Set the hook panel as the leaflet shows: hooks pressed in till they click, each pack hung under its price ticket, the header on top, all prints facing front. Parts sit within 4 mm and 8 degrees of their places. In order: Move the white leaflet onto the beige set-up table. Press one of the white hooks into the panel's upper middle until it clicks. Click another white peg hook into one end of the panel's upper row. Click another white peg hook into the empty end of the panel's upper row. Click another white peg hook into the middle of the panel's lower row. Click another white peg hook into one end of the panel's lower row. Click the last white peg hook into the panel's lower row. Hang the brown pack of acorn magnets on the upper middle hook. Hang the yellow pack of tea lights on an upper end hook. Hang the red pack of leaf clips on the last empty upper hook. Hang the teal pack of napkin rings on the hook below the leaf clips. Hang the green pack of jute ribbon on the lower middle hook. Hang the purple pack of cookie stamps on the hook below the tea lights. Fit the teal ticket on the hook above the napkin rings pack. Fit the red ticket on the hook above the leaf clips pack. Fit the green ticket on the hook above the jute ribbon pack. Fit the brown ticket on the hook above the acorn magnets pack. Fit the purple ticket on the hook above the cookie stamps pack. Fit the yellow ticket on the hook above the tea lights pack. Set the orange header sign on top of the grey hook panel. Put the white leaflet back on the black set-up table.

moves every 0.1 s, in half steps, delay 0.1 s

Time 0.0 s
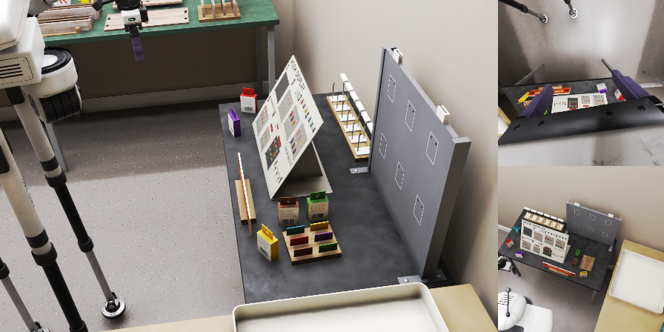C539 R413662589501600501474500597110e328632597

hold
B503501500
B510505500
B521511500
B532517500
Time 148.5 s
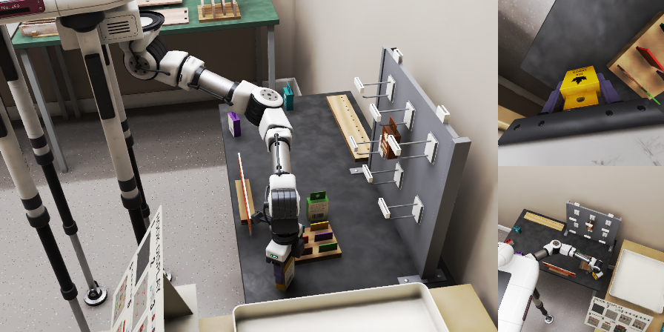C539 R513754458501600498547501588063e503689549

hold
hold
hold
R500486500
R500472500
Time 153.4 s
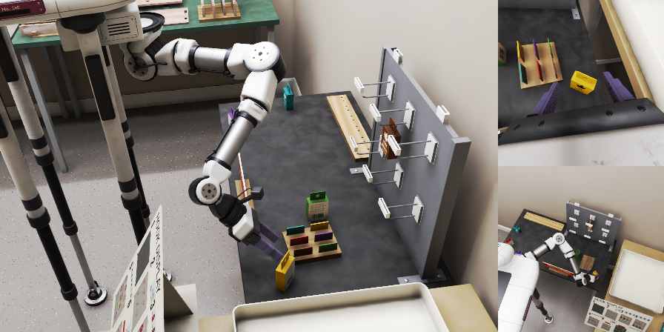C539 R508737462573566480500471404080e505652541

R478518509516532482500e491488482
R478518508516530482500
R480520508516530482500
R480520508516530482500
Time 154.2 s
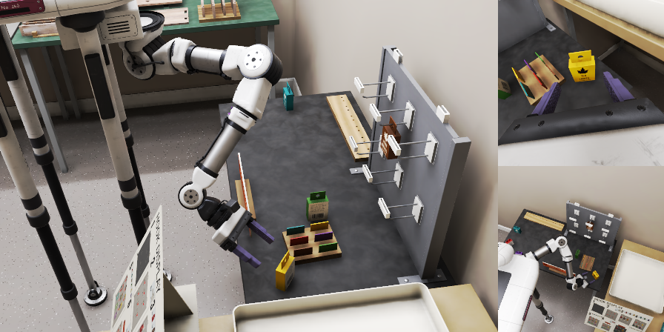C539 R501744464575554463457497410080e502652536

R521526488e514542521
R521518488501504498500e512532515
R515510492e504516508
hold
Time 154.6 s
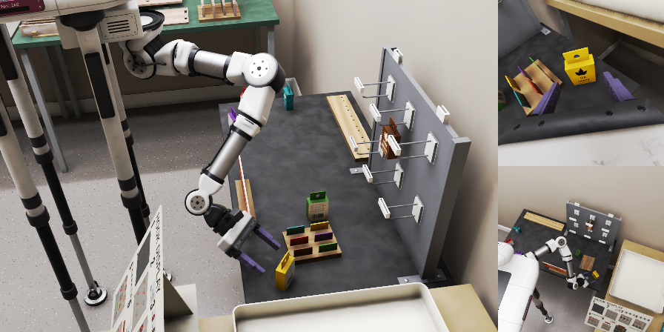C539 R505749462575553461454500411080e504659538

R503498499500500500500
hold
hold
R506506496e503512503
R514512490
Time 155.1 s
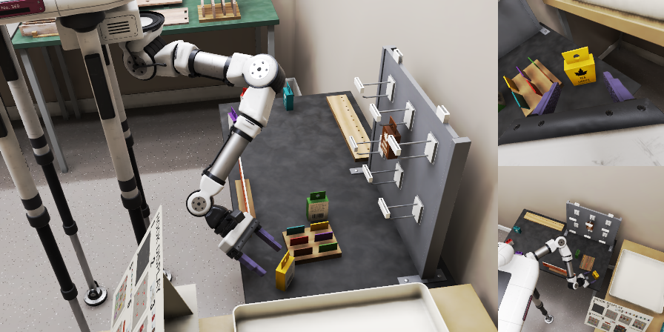C539 R505749462575553461454500411080e504660539

R522520484e506538515
R527524482
R534526482
R535522482498502499500
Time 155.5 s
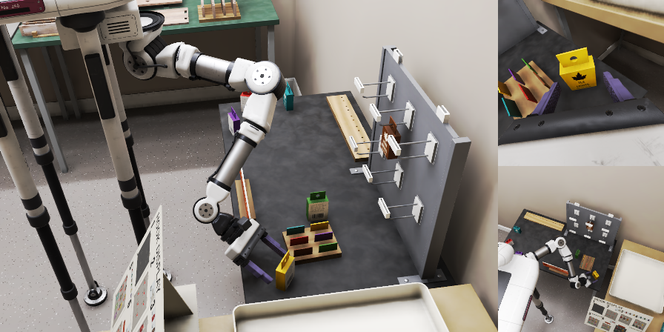C539 R511753459575553461454500411080e505666540

R528520484e501518504
R521516488e501524509
R511508493
hold
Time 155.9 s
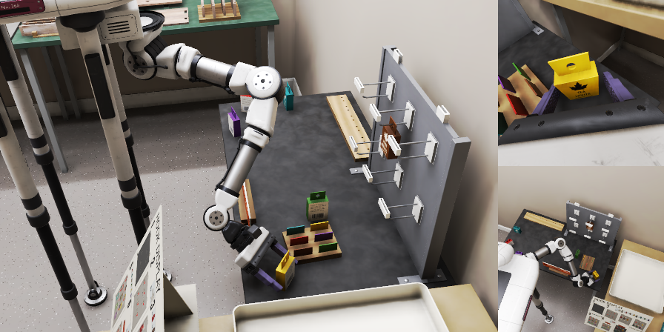C539 R516757456575553460453500412080e505669541

hold
R500500500500500500496
hold
hold
R500500500500500500496
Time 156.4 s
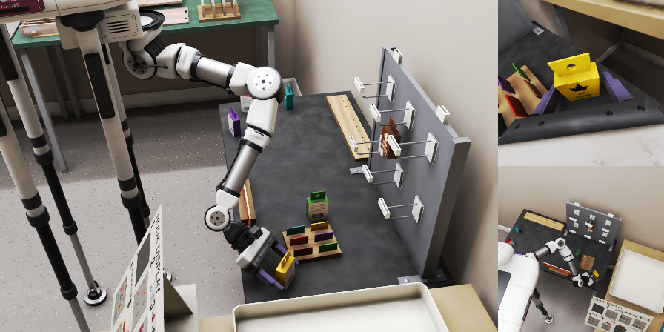C539 R516757456575552460453500412076e505669541

hold
R500500500500500500496
hold
R500500500500500500496
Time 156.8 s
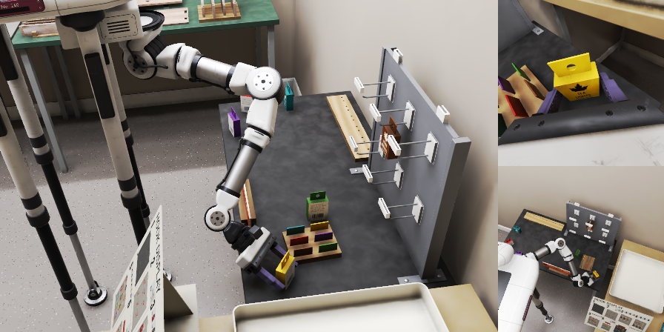C539 R516757456575552460453500412068e505669541

hold
R500500500500500500496
hold
R500500500500500500496
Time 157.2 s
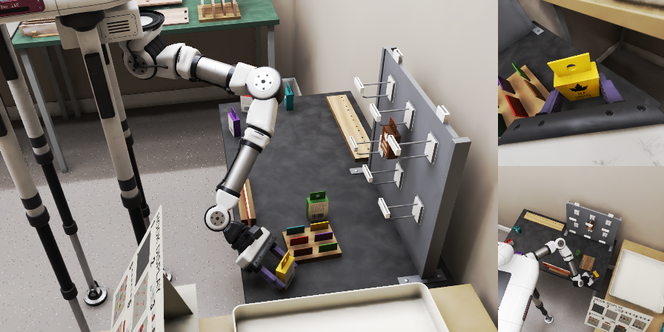C539 R516757456575552460453500412060e505669541

hold
R500500500500500500496
hold
R500500500500500500496
R500498500
R500488500500500500505
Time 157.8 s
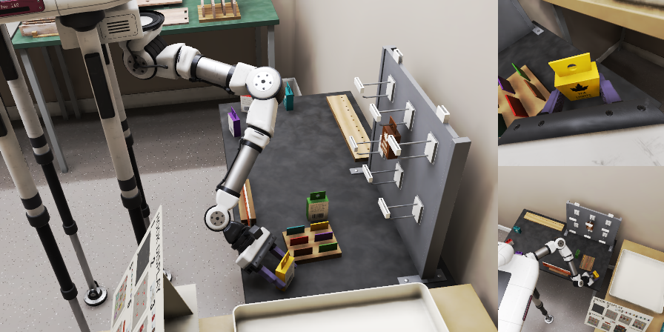C539 R516757456575553460453500412057e505669541

R502474501
R508456503501496498500
R515444505501492498500
R536434512499482497500
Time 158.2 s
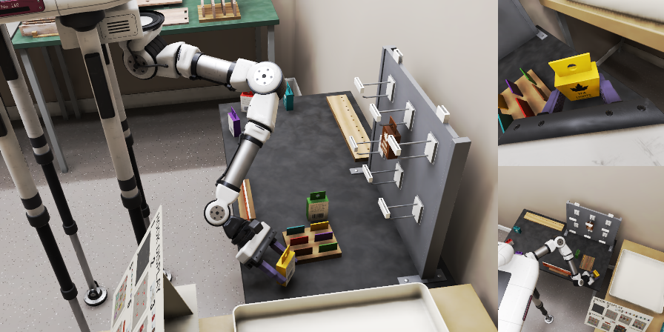C539 R517749457577552462455500410056e506665543

R554428520497472497500
R570420525495466496500
R575416527495466496500e504454514
R577414530497468497500
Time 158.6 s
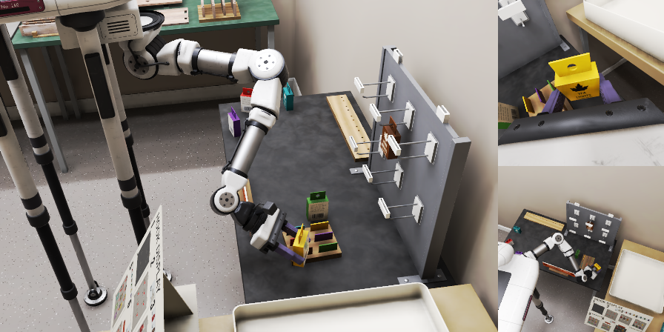C539 R530733461584550477475498403056e507657547

R575412529499468497500
R577414530500470500500
R575414527500474500500
R577416528500476500500e500458519
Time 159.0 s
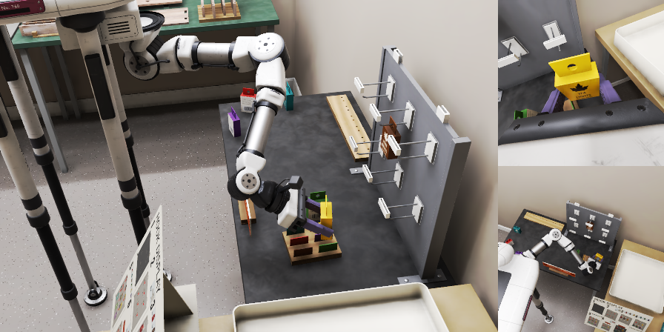C539 R545716467587549495495498400056e508649551

R575416527501478503500e497454516
R575418527501482503500
R573424527503486505500
R574440525503490505500
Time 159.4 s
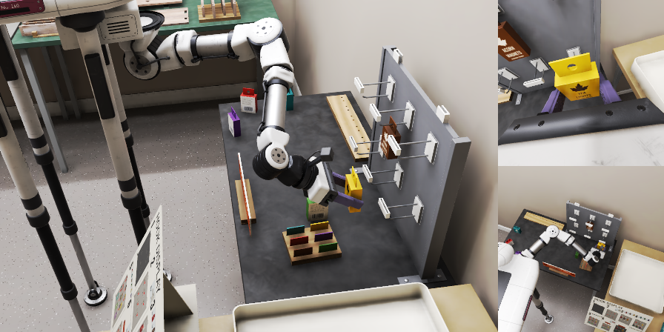C539 R560699473586551507508499400056e507641555

R573460520501492503500
R561482514
R540496505
R519502500
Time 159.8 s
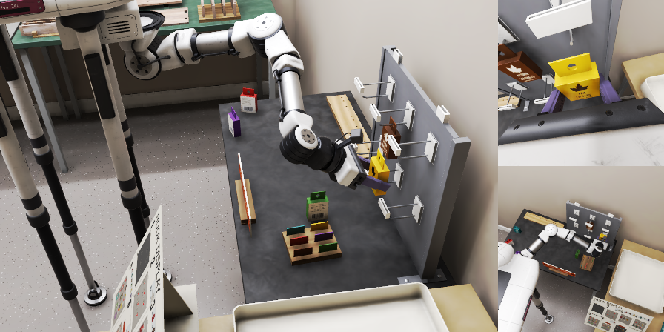C539 R572694476584553510512500401056e508640556

R506500500500500500500
hold
hold
R500500500
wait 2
R511500499
R521500501e498498493
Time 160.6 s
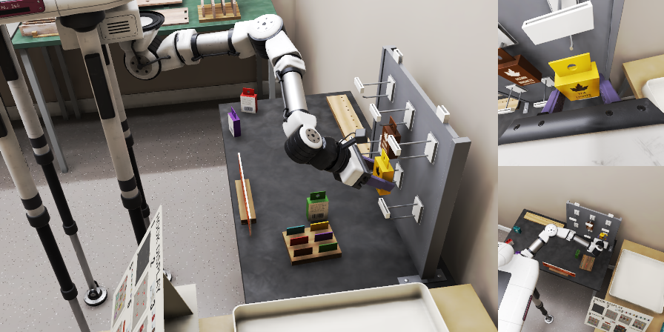C539 R573694476584553510512500401056e508641556

R529500501
R530498504
R532500504
R530502504
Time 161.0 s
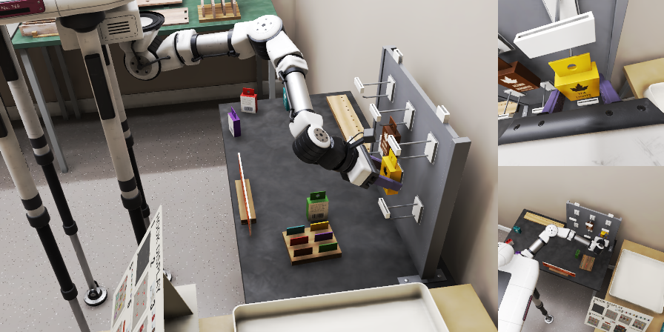C539 R579694477584553510512500401056e508641555

R528504503
R527504503
R528502505
R528500503
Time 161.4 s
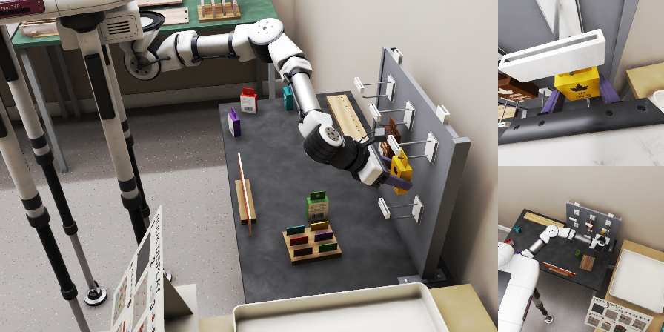C539 R585695477584553510512500401056e508644555

R524502504
R516504501
R508502501
hold
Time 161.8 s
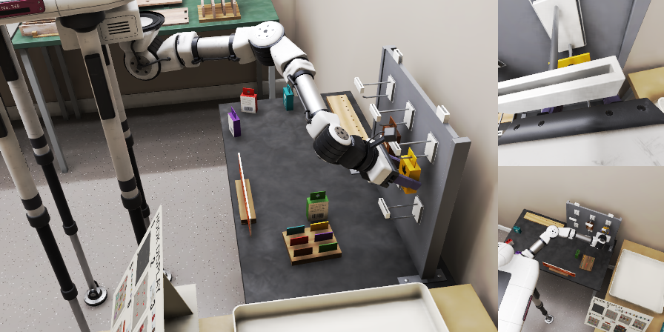C539 R589696478584553510512500401056e508645554

hold
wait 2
R500500500502500501524
hold
hold
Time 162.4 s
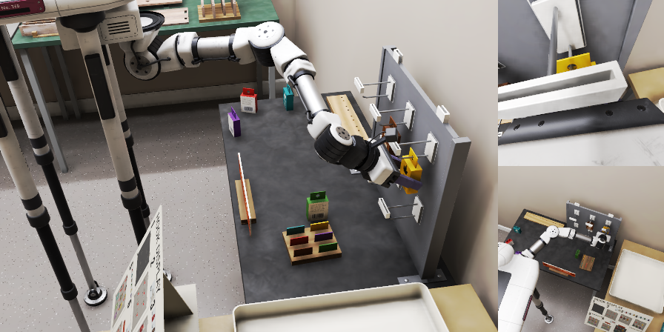C539 R589695478584553511512501401056e508645554

hold
hold
hold
hold
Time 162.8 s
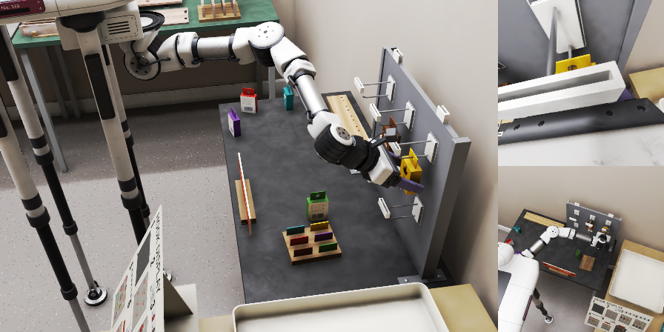C539 R589695478584553511512501401080e508645554

hold
R494496500
R484490499
R468480496e497476503
R451470494
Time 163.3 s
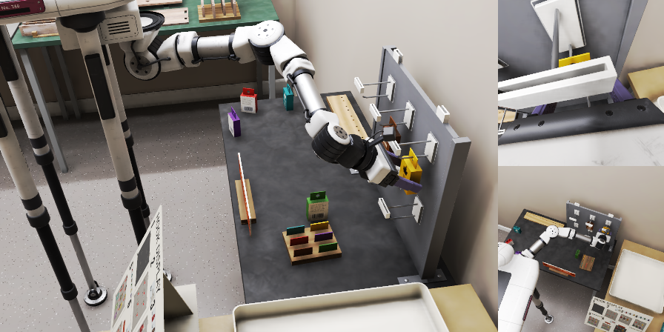C539 R586694477584553510512500401080e508643555

R446468503498500499500
R453474520
R469486549497500497500
R480496578495502496500e504470583
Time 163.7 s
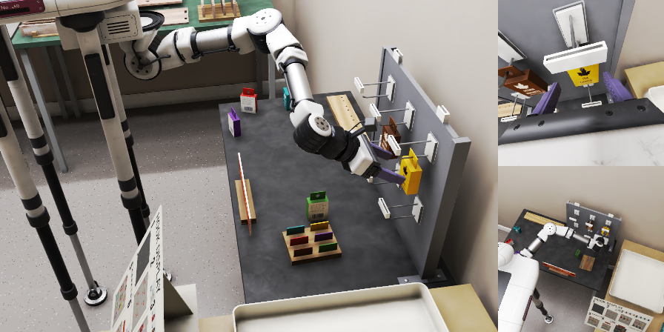C539 R577688481585552509512499401080e508637561

R489504602492504493500e504476609
R490508613492504493500e504502626
R491508615492504493500e498510628
R492508613491504495500
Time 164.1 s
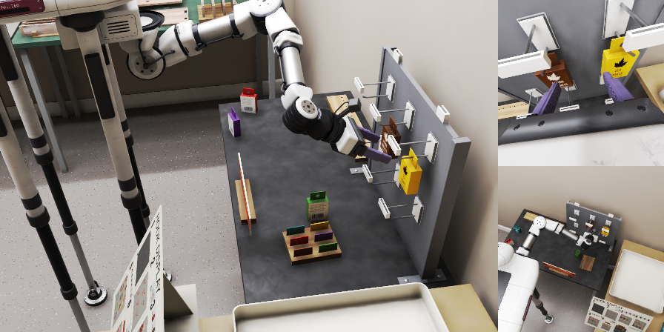C539 R574689502588548504508493401080e508635585

R492506613492504493500
R490506613492504493500
R489508614492502493500
R491506615492502493500e451492610
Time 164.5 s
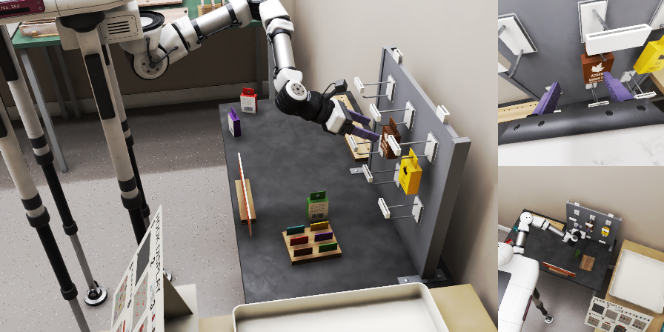C539 R572690525590543499505487401080e502634609

R490506613491504495500e441490607
R490506613492506493500
R488508612494506494500
R486512613494508494500
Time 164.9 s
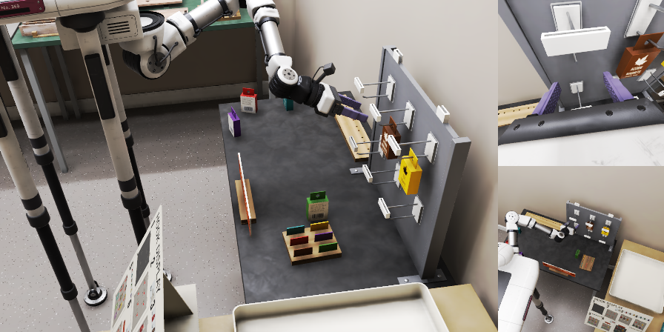C539 R570692548592539493501481402080e489634631

R482512610494510494500
R480512609494512494500
R479514609496514494500
R477516608497516495500
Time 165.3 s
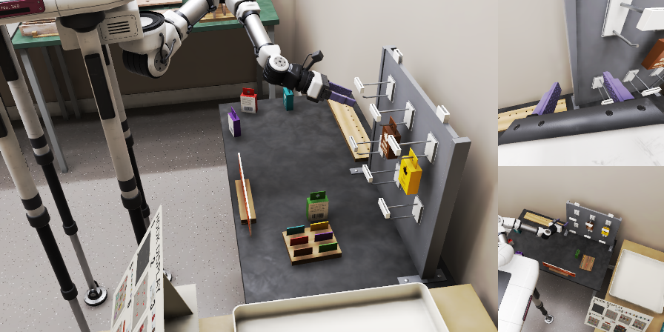C539 R566694571593534484492478403080e468638650

R473520607497518495500
R470522604499522496500
R467524601499526496500
R465524600501528496500
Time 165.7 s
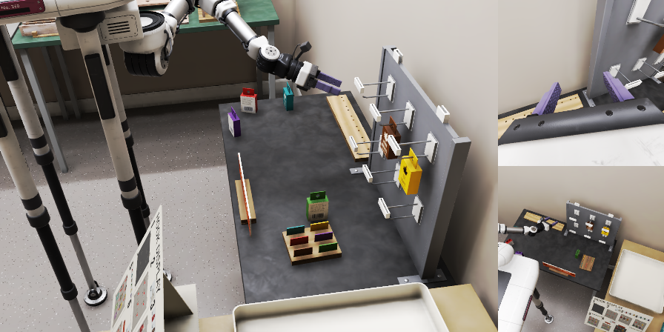C539 R560698592590531471477478405080e443645663

R460528596503532497500
R454532594505534497500
R449534589505538497500
R449536584507540498500
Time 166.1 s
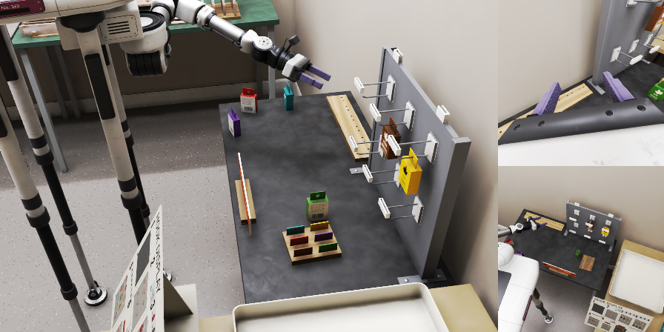C539 R551704612582531452455482412080e420660667

R447536577509540499500
R448536569511540497500
R448536563511540497500e489530496
R449536559511540499500
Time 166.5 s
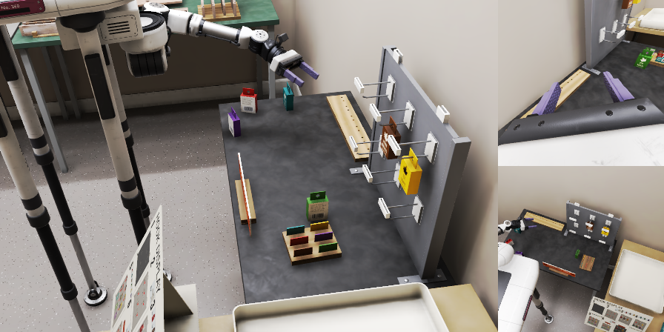C539 R540712627567534434433489427080e413670666

R448536556511540499500
R448536554511540499500
R448536554511540499500
R450536555513540500500
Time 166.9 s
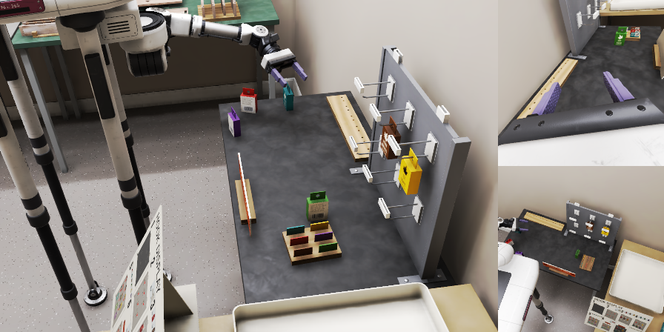C539 R529719639547539421416495447080e416673665

R450536555513540498500
R449536557513540498500e542492501
R449534557513540500500
R449534559513540500500
